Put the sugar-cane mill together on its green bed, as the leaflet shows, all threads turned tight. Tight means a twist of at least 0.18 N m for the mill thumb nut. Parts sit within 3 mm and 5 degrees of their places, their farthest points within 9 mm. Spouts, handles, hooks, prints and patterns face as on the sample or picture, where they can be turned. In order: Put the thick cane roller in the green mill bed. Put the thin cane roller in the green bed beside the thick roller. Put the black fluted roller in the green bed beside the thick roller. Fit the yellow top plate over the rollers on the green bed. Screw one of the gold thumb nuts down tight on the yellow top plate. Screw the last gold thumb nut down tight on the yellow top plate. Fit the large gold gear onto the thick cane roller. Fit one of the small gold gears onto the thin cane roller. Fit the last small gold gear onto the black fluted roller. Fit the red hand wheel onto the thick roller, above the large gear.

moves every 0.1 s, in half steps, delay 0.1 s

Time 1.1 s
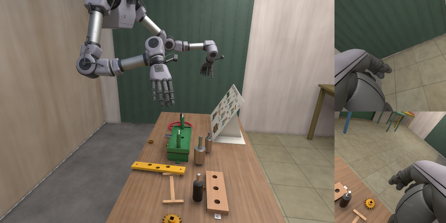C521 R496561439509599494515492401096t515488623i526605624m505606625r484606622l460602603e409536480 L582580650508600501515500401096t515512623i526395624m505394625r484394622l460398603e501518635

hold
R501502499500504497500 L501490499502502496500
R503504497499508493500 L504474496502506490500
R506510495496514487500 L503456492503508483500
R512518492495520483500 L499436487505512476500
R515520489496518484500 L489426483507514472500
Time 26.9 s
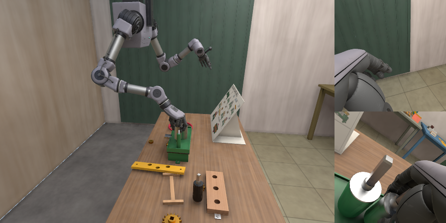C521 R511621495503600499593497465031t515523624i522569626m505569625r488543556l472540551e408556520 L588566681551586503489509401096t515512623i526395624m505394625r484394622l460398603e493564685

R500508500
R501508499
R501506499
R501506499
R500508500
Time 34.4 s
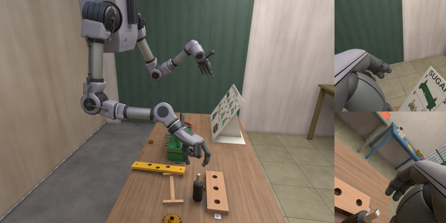C521 R523616412510595471590479462049t515515624i523578625m505579626r489540566l473538559e418570456 L574566593551586503490509401096t515512623i526395624m505394625r484394622l460398603e478564597

R507518507
hold
hold
R500500500
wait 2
R499522493
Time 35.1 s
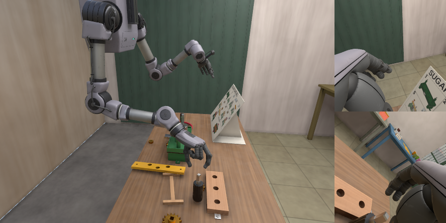C521 R525619413511593466590476463049t515515624i523578625m505579626r489540566l473538559e421571461 L573566593550586503490509401096t515512623i526395624m505394625r484394622l460398603e478564597

R499546484500498500500
R501558480500496500500
R502560479500496500500
R502554482
R500544486t500502500i500499500m500498500
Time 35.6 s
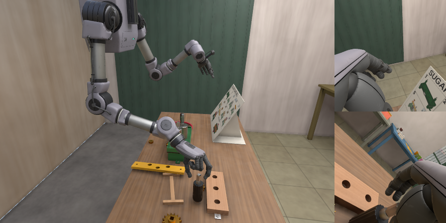C521 R525631409511593466591476465049t515515624i523578625m505579626r489540566l473538559e423571457 L573566593551586503490509401096t515512623i526395624m505394625r484394622l460398603e478564597

R502538487t500505500i500495500m500494500
R500536489t500505500
R500520494t500505500i500495500m500494500
Rt500504500i500496500m500494500
R500500500t500499500i500496500m500494500
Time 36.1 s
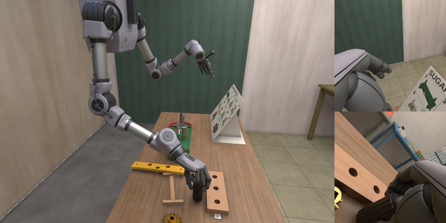C521 R525640406511593466591476465039t515519624i523574625m505573626r489540566l473538559e427571454 L574566593551586503490509401096t515512623i526395624m505394625r484394622l460398603e478564597

Ri500496500m500499499
Ri500496500
Rt500502500i500501500m500498499
Rt501516497i500495499m500491498r500500499l500500499
Rt503529492i499487496m500485495r500500497l500500497
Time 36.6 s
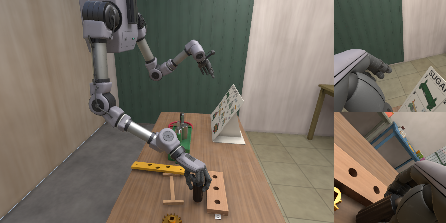C521 R525640406512593466591476465037t515518624i523570625m505570625r489540566l473538559e427571454 L574566593551586503490509401096t515512623i526395624m505394625r484394622l460398603e478564597

Rt504537487i499482494m500481492
Rr500500497l500500498
Ri499482495m500481493r500500497l500500498
Rr500500497l500500498
R500496500t504536487r500500497l500500498
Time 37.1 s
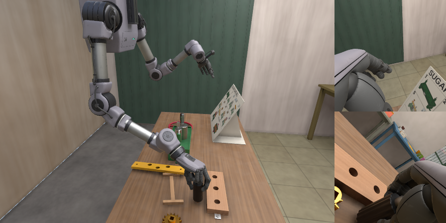C521 R525641406512593466591476465031t515522624i522569625m505568625r489540562l473538556e427571454 L574566593551586503490509401096t515512623i526395624m505394625r484394622l460398603e478564597

R501480499
R504458499499500499500r500501497l500501498
R513428499
R517406501500502500500
R523392501r500501499l500501498
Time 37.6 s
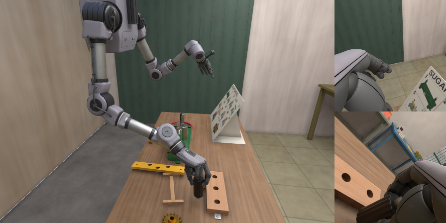C521 R526633406512593466590476465031t515521624i522568625m505567625r488541557l473538553e425571455 L573566593550586503490509401096t515512623i526395624m505394625r484394622l460398603e478564597

R525392501500502500500
R528396498
R527404499499502501500
R521422499
R516446499500502500500
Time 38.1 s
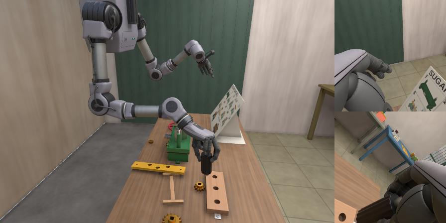C521 R532605406511593466590476463031t515521624i522568625m505567625r488542556l472539551e428571454 L573566593551586503490509401096t515512623i526395624m505394625r484394622l460398603e478564597

R507474499
hold
hold
R500496500
hold
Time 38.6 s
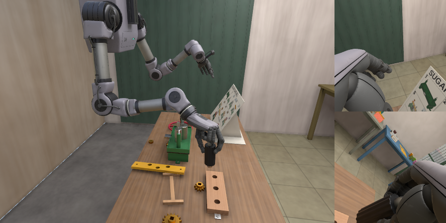C521 R534599406511593466590476463031t515521624i522568625m505567625r488542556l472539551e430570454 L573566593550586503490509401096t515512623i526395624m505394625r484394622l460398603e478564597

B499501503
B495503510
B489504521
B483506533
B478508544
B473510554
